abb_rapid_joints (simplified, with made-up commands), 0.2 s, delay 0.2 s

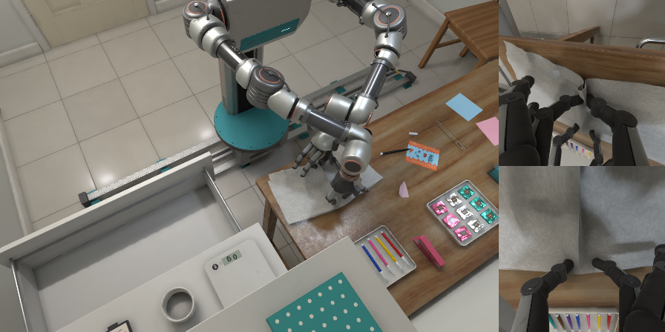R joints 90 -3 -108 34 99 -77 -53, 785 -102 769, 11 -4 -99, 1 100 -4, 27, tips 0 -22 145, 23 102 129, 0 23 146, -23 101 130. L joints 99 5 -116 67 -74 44 148, 644 -102 777, 27 -35 -90, 7 93 -35, 0, tips 0 11 143, 23 -78 145, 0 -4 141, -23 -77 145. Torso joints 528. Base. Camera 1056 -612 1857, -43 24 -87, 48 88 1
T_ROB_R: MoveAbsJ [90.4,-3.4,-107.7,33.9,99.3,-77.3,-52.6], v10, fine, tool0;
T_ROB_R: g_MoveTo 27.4;
T_ROB_R: Set_thumb [0.0,-21.8,145.0];
T_ROB_R: Set_index [23.0,102.3,129.0];
T_ROB_R: Set_middle [0.0,23.3,146.1];
T_ROB_R: Set_ring [-23.0,101.3,130.4];
T_ROB_L: MoveAbsJ [98.7,4.6,-116.3,67.0,-73.7,44.3,147.5], v10, fine, tool0;
T_ROB_L: g_MoveTo 0.0;
T_ROB_L: Set_thumb [0.0,11.3,142.5];
T_ROB_L: Set_index [23.0,-78.0,144.8];
T_ROB_L: Set_middle [0.0,-3.7,141.1];
T_ROB_L: Set_ring [-23.0,-77.2,145.1];
Set_torso [528.3];
Set_base [0.0,0.0,0.0];

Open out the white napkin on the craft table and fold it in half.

T_ROB_R: MoveAbsJ [89.7,-4.2,-107.8,32.2,99.1,-77.5,-53.3], v40, fine, tool0;
T_ROB_R: g_MoveTo 14.9;
T_ROB_R: Set_thumb [0.0,-14.2,145.0];
T_ROB_R: Set_index [23.0,102.0,129.6];
T_ROB_R: Set_middle [0.0,17.1,147.0];
T_ROB_R: Set_ring [-23.0,103.0,128.7];
T_ROB_L: MoveAbsJ [98.5,4.5,-116.2,66.7,-73.5,44.4,147.2], v10, fine, tool0;
T_ROB_L: Set_thumb [0.0,-18.1,123.5];
T_ROB_L: Set_index [23.0,-78.3,145.2];
T_ROB_L: Set_middle [0.0,33.1,112.1];
T_ROB_L: Set_ring [-23.0,-77.3,145.1];
